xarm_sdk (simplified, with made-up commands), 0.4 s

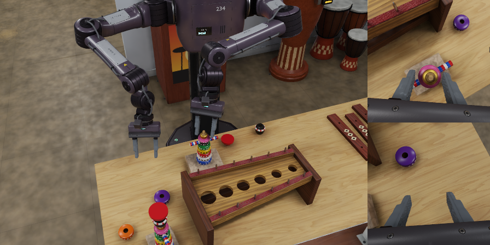R 570 -316 103, 46 -6 -88, -12 -99 0, 60. L 564 -96 180, 38 -16 -91, -39 -92 0, 46. Base. Camera 1420 -218 1085, -71 4 -70, 10 99 -5
right.set_servo_cartesian([569.7, -315.9, 103.2, 179.8, -27.9, -6.9])
right.set_gripper_position(465)
left.set_servo_cartesian([564.1, -96.1, 179.5, -179.9, -24.5, -23.0])
left.set_gripper_position(355)
base.move(0.0, 0.0, 0.0)

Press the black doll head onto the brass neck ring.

right.set_servo_cartesian([568.8, -314.9, 104.0, 179.7, -27.9, -6.9])
left.set_servo_cartesian([516.3, -24.5, 183.1, -180.2, -24.0, -22.0])
left.set_gripper_position(448)
